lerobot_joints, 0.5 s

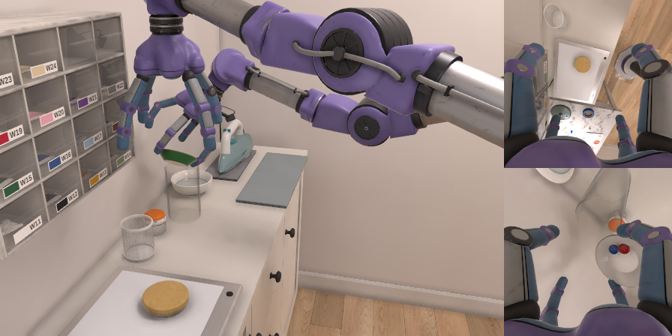R joints 62 13 44 47 -86 -77, 918 -367 247, 59 16 -79, -9 99 14, 144, tips 0 -81 179, 82 -1 179, -1 83 179, -81 0 179. L joints 99 -23 8 134 134 -143, 735 -45 410, 0 -1 -100, -46 -89 0, 195, tips 0 110 179, 110 0 179, 0 -110 179, -110 0 179. Camera 319 719 693, 29 -87 -39, -95 -32 0
{"right_j1.pos": 62.0, "right_j2.pos": 13.0, "right_j3.pos": 44.1, "right_j4.pos": 47.2, "right_j5.pos": -85.9, "right_j6.pos": -77.3, "right_grip.pos": 74, "right_thumb_x.pos": 0.0, "right_thumb_y.pos": -81.2, "right_thumb_z.pos": 179.0, "right_index_x.pos": 82.5, "right_index_y.pos": -1.5, "right_index_z.pos": 178.6, "right_middle_x.pos": -1.0, "right_middle_y.pos": 82.5, "right_middle_z.pos": 178.7, "right_ring_x.pos": -80.9, "right_ring_y.pos": 0.0, "right_ring_z.pos": 179.1, "left_j1.pos": 98.5, "left_j2.pos": -23.0, "left_j3.pos": 7.9, "left_j4.pos": 134.3, "left_j5.pos": 133.6, "left_j6.pos": -142.8, "left_grip.pos": 100, "left_thumb_x.pos": 0.0, "left_thumb_y.pos": 109.8, "left_thumb_z.pos": 178.8, "left_index_x.pos": 109.9, "left_index_y.pos": 0.0, "left_index_z.pos": 178.8, "left_middle_x.pos": 0.0, "left_middle_y.pos": -109.9, "left_middle_z.pos": 178.8, "left_ring_x.pos": -109.9, "left_ring_y.pos": 0.0, "left_ring_z.pos": 178.8}

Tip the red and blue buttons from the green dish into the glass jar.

{"right_j1.pos": 64.0, "right_j2.pos": 17.8, "right_j3.pos": 34.1, "right_j4.pos": 62.2, "right_j5.pos": -76.9, "right_j6.pos": -76.1, "right_grip.pos": 66, "right_thumb_x.pos": 0.0, "right_thumb_y.pos": -81.2, "right_thumb_z.pos": 178.9, "right_index_x.pos": 66.5, "right_index_y.pos": 10.7, "right_index_z.pos": 177.7, "right_middle_x.pos": 10.0, "right_middle_y.pos": 66.6, "right_middle_z.pos": 178.7, "right_ring_x.pos": -80.9, "right_ring_y.pos": 0.0, "right_ring_z.pos": 179.0, "left_j1.pos": 98.6, "left_j2.pos": -23.0, "left_j3.pos": 7.9, "left_j4.pos": 134.3, "left_j5.pos": 133.6, "left_j6.pos": -142.8, "left_grip.pos": 100, "left_thumb_x.pos": 0.0, "left_thumb_y.pos": 109.8, "left_thumb_z.pos": 178.8, "left_index_x.pos": 109.9, "left_index_y.pos": 0.0, "left_index_z.pos": 178.8, "left_middle_x.pos": 0.0, "left_middle_y.pos": -109.9, "left_middle_z.pos": 178.8, "left_ring_x.pos": -109.9, "left_ring_y.pos": 0.0, "left_ring_z.pos": 178.8}
